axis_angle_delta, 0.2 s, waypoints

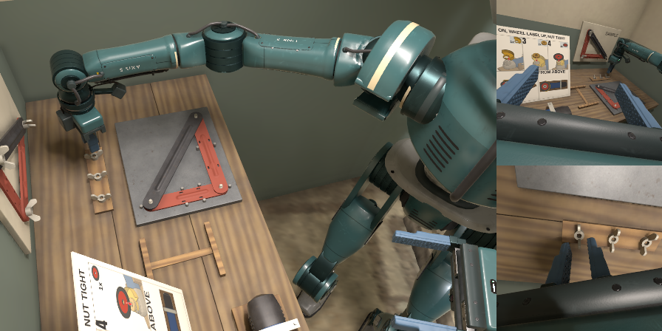R 409 -691 887, 1 0 -100, 24 97 0, 24. L 400 -17 1139, 44 -89 -9, -90 -44 4, 110. Base. Camera 738 -83 1679, -52 -30 -80, -60 79 9

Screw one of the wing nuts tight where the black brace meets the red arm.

right position: 0.0 0.1 -1.3; rotation: -0.30 0.15 0.94 0.1
left position: 0.0 0.0 0.0
